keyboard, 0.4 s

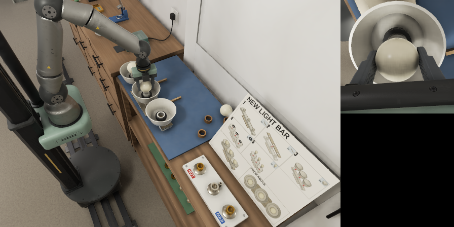R -117 843 839, 0 100 0, 96 0 27, 58. Base. Camera 953, 0 78 62, 100 -1 0

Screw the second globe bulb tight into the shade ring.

> w1 e34 x3
